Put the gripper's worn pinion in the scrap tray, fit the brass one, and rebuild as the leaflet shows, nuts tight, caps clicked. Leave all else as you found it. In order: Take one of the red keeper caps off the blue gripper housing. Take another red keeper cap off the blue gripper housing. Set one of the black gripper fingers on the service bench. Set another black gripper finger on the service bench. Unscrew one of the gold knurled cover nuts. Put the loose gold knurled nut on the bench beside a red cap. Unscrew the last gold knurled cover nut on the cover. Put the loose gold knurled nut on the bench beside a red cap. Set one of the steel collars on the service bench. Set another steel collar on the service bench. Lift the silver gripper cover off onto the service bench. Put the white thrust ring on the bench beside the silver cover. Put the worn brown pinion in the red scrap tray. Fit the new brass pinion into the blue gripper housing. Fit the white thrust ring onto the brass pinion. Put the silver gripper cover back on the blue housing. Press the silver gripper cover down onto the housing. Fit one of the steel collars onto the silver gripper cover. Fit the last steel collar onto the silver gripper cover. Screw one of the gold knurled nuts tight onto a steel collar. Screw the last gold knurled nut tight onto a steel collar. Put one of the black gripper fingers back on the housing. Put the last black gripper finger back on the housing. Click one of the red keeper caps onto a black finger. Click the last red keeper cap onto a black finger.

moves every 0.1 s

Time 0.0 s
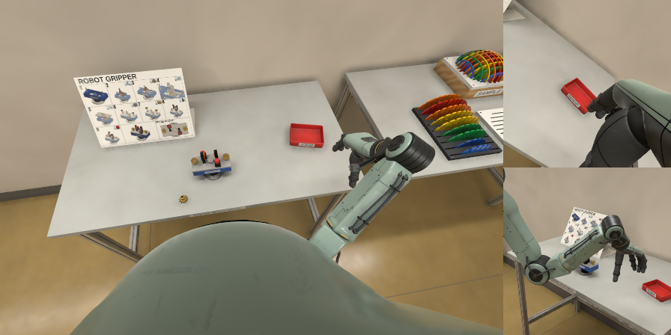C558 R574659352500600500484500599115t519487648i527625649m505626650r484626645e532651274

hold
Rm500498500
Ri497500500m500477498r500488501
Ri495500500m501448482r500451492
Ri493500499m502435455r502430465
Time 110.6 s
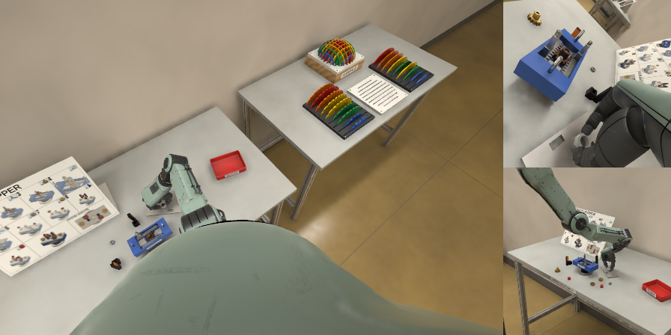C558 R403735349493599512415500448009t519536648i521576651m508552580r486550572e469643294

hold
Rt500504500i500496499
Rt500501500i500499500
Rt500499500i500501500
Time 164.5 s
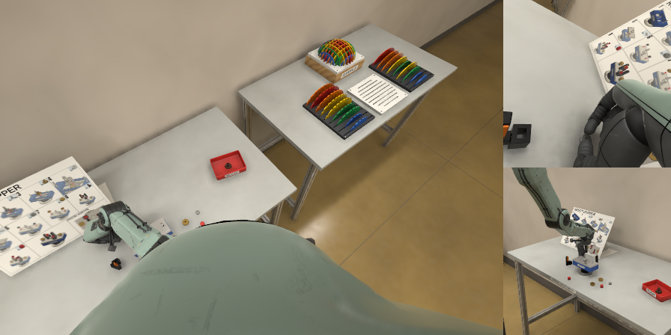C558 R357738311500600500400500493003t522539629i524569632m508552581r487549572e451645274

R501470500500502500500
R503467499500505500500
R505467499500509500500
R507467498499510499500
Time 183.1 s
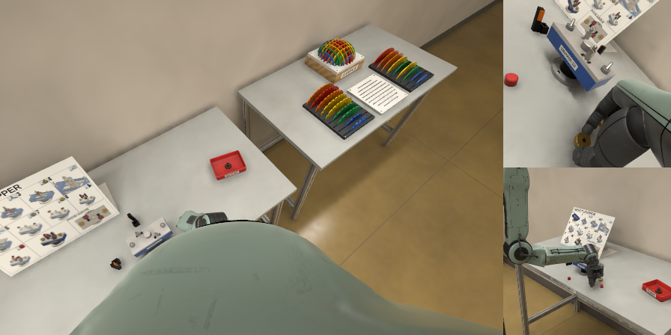C558 R440739319500600500410500543010t520536649i521577650m508552589r487548579e502662233

Rt500509498i501491498m500500496r500500496
R500495500m500500496r500500497
R500487500m500500496r500500497
R500476500t501508498m500500496r500500497
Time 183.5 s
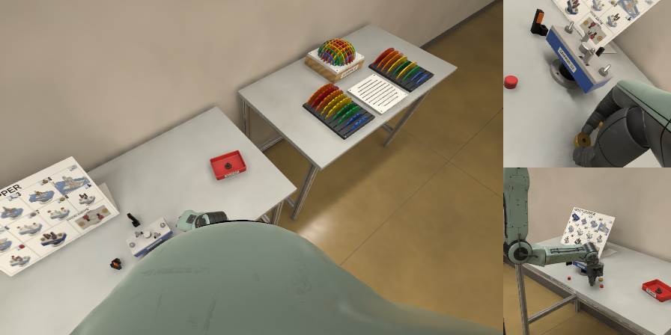C558 R440737319500600500410500543009t519536649i521576650m508552583r487548574e502662232

R499466500m500500496r500501497
R496458501
R492454502m500500496r500501497
R484457503
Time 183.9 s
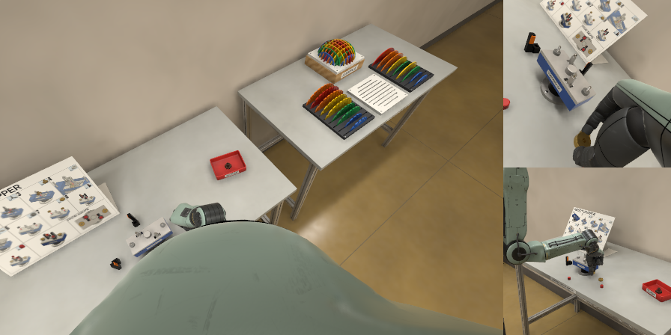C558 R439719319500600501410500543009t519536649i521576650m508552579r487549571e503661232

R475461504m500501497r500501497
R466473505
R458487507
R456499506m500501499r500502499
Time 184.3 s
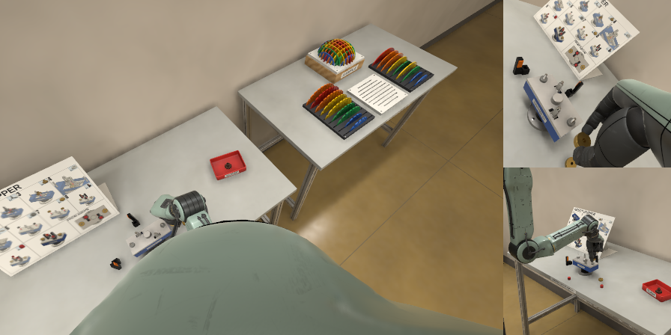C558 R424707321500600501410500543010t519536649i521576650m508553576r487550568e499662240

R460507506
R474512504500501501500
R491513501
R499509499
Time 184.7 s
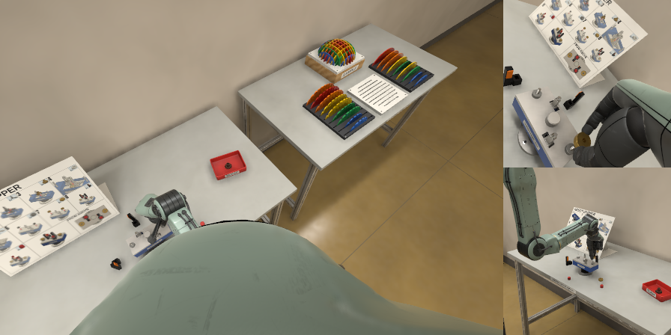C558 R413712323501600500410501544010t519536649i521576650m508554575r487552567e495662246

R501504500
R501501500
hold
hold
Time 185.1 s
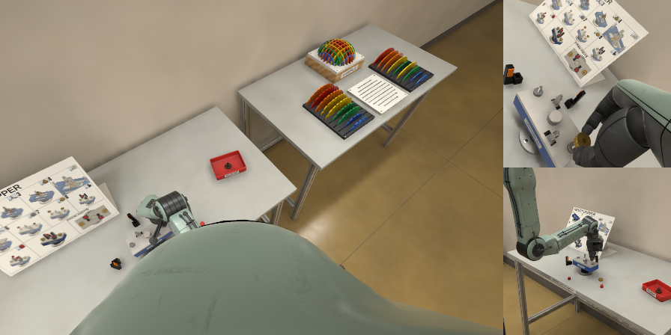C558 R413713323500600500410500544010t519536649i521576650m508554575r487552567e495662246

R500501500501500500500
R501502499502499500500
R501503499
R500503500501500500500
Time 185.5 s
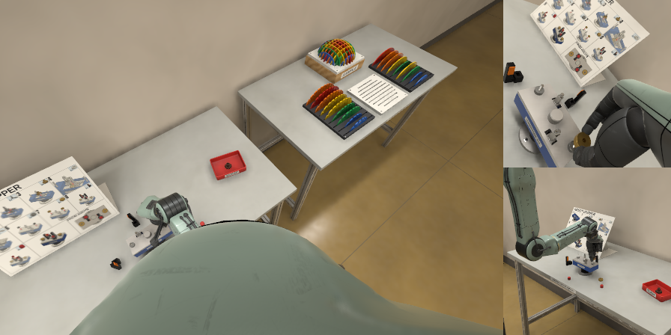C558 R413714323500600502410499543010t519536649i521576650m508554575r487552567e495662245

R499504500
R500504500
R500504500
R500504500t502508498
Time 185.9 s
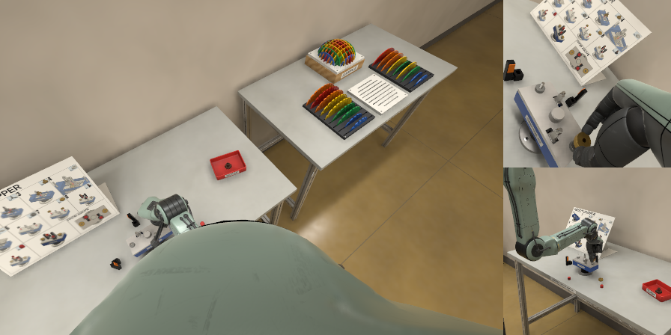C558 R413715323500600502410499544010t519536649i521576650m508554575r487552567e496662245

R500504500
R500504500
R500503500
hold
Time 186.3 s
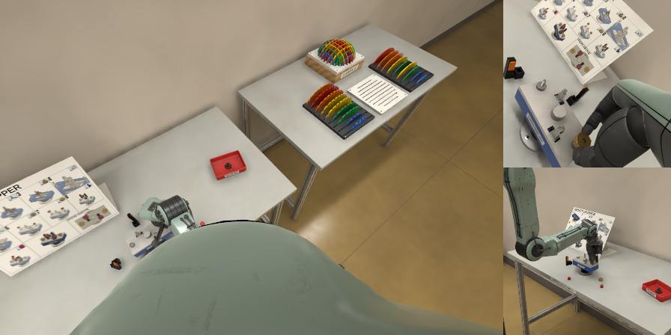C558 R413717323500600502410499544010t520536649i521576650m508554575r487552567e496662245

hold
R500500499t501506499i501495499
R499500497t500501500i500499500
R494502488498500500500t500499500i500501500
R491503480497500500500
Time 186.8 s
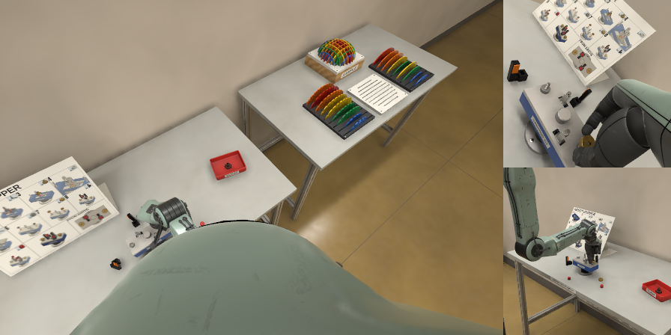C558 R411718319500600501410500544011t519535649i521576650m508554575r487552567e496662244

R501502484t501499500i500501500
R514500495t500497500i499504500m500499506r500498505
R521500515m500499505r500496508
R520500533i500502500m500499509r500497508
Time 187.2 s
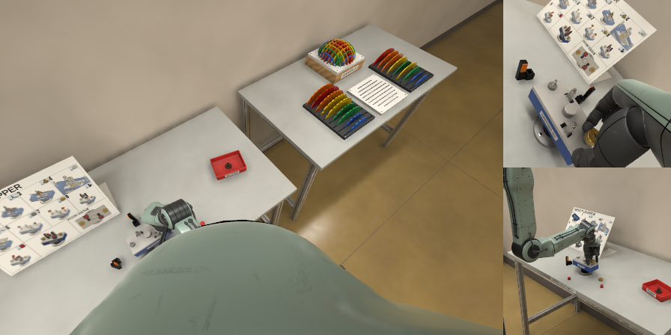C558 R416718321499600500410499543019t520532649i521589652m508553580r487549573e498662243

R501501537m500500507r500499506
R481502524i500488498m500500506
R471500495i500496499r500500502
R476499470i500499500m499500502r500500502
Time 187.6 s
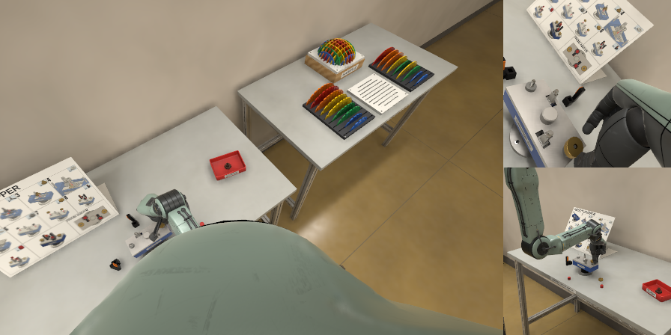C558 R409718324501600500410501543020t509526649i520579650m508553587r487549578e492662248

R499499464t506504500m499500502
R520499474t515512500i500501500
R529500504t505507499m500500501
R524501531t500501500m500500501
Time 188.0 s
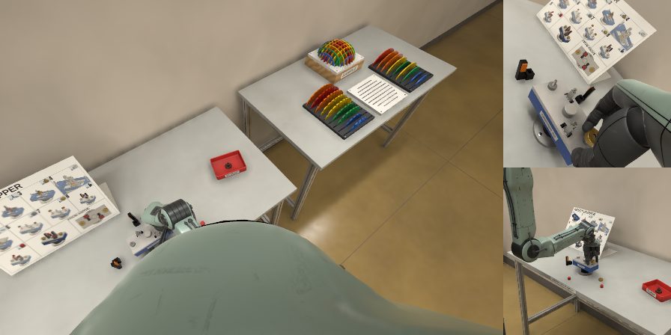C558 R416718321499600500410499543018t521534649i522588652m508553589r487549579e498662244

R502501538
R480502524i499488498
R471500495
R476499469i500499500r500500501
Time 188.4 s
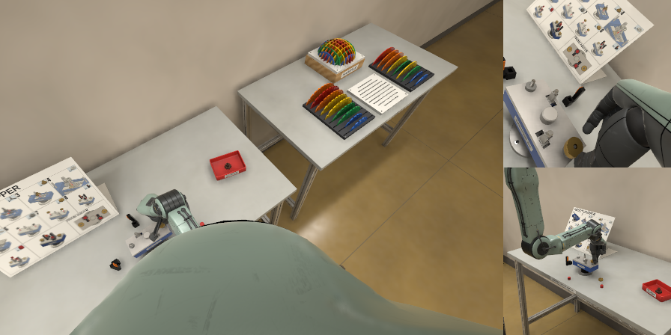C558 R409718324501600500410501543020t509527649i520579650m508552589r487549579e492662249

R499499463
R521499475t516512499
R529501505t506507499
R523501530t501501500
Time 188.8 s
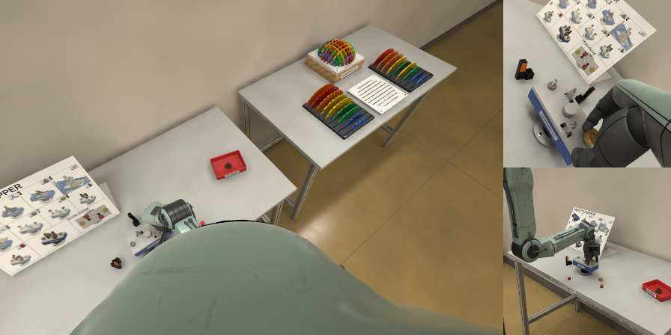C558 R416718321499600500410499543017t522534648i522588652m508552589r487549580e498662244

R502501537t498499500
R481502524i499488498
R471500495i500496499
R476499469i500499500
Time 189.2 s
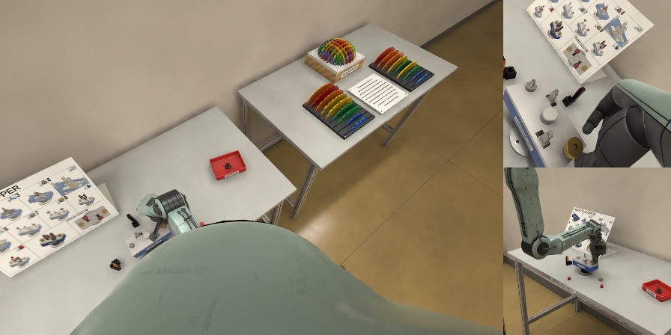C558 R409718324501600500410501543020t508527648i521579650m508552589r487549580e492662249

R499499464
R521499475t516511500
R529500505t506507500
R523501530t501502500
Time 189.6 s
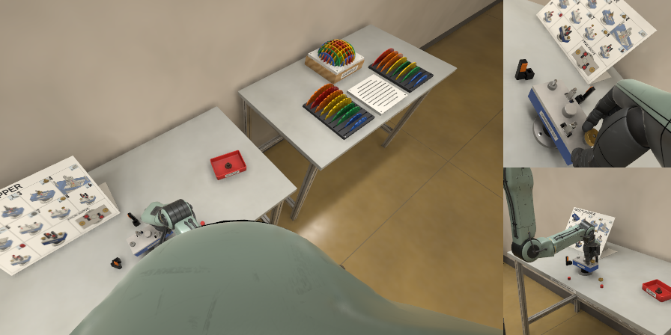C558 R416718321499600500410499543018t521534649i522588652m508552589r487549580e498662244

R502501537t498500500
R481502524i499488498
R471500495t499499500i499496499
R476499469i499500500
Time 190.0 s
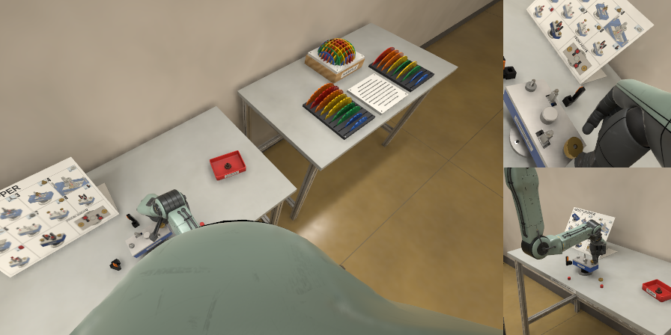C558 R409718324501600500410500543019t508527648i520579650m508552589r487549580e492662249

R499499464t506503500i500501500
R520499475t516511500
R529501505
R524501530t501501500
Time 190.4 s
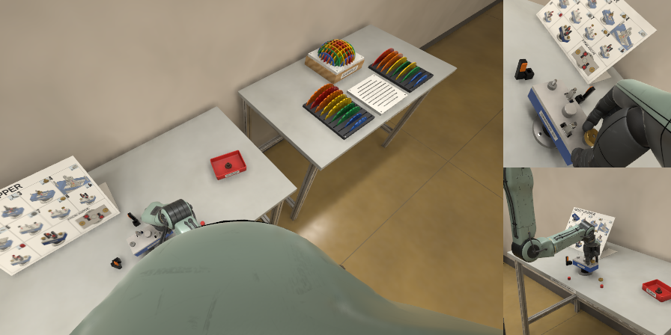C558 R416718321499600500410499543018t522533648i522589651m508552589r487549580e498662244

R502501537t498500500
R480502524i499488498
R471500495
R476499469i500499500
